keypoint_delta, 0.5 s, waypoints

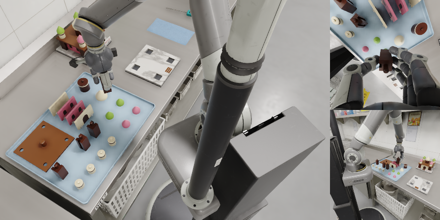R -225 850 712, 0 100 0, -37 0 93, 27, tips 0 -25 176, 30 19 177, 0 25 179, -30 19 177. Base. Camera 1031, 1 83 56, 100 -1 0

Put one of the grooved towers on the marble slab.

R551518612487500511516500489t500503499i500502500m500493498r500502500 B500500500
